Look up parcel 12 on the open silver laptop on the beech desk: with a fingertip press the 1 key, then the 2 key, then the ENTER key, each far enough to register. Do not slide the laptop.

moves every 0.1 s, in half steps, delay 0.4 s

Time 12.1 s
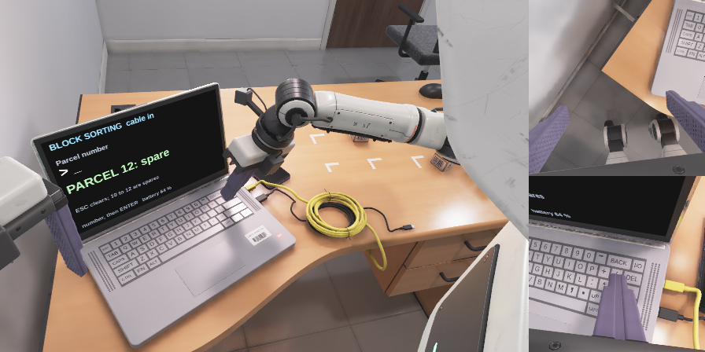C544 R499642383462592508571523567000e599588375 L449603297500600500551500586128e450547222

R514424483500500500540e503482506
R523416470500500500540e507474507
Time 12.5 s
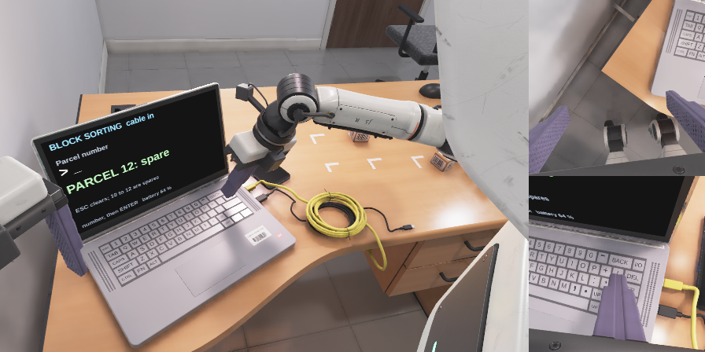C544 R499638382462592508570523567004e599587375 L449603297500600500551500586128e450546222

R528450465499500499540e510478504
R519470477499500499533
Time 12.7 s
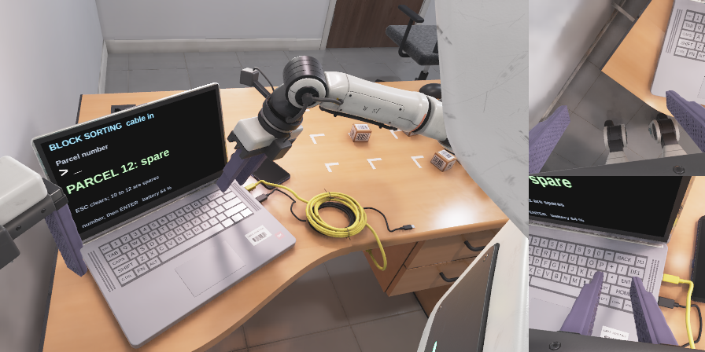C544 R501629380462592508570523567047e600585376 L449603297500600500551500586128e450546222

R508486488
hold
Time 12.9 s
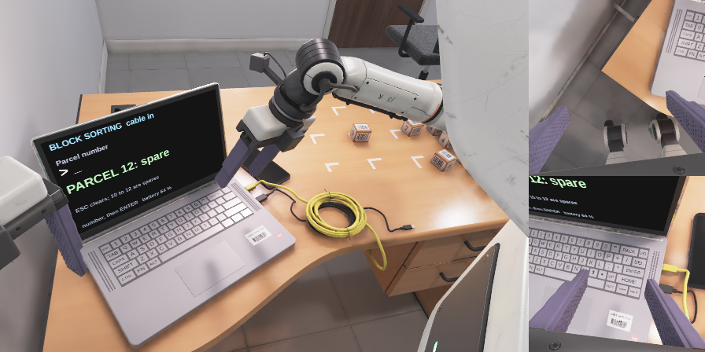C544 R505620375461592509571523567086e602581377 L449603297500600500551500586128e450546222

hold
hold
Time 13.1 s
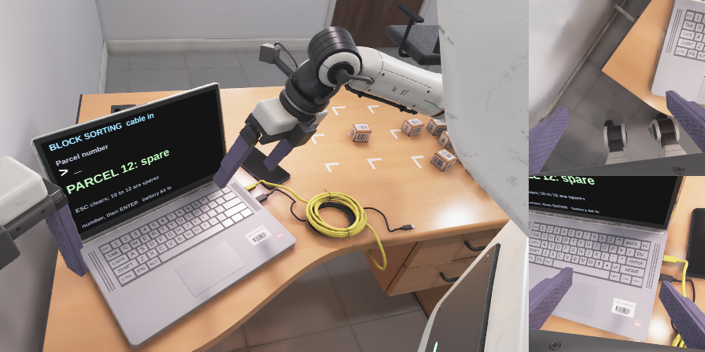C544 R508615372462592509571523567125e603578377 L449603297500600500551500586128e450546222

hold
hold
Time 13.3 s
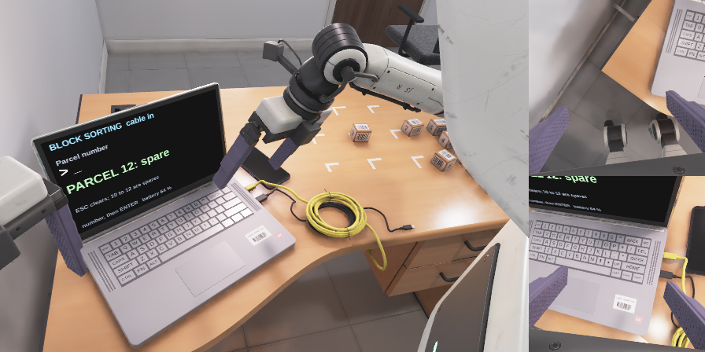C544 R508614371462592508571523567128e604577377 L449603297500600500551500586128e450546222

hold
hold
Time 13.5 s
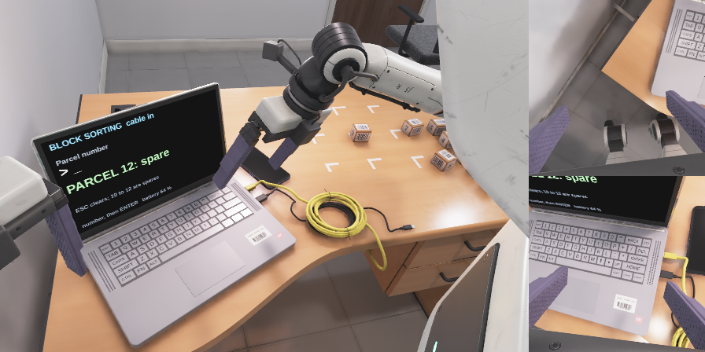C544 R508614371462592508571523567128e604578377 L449603297500600500551500586128e450546222

hold
hold
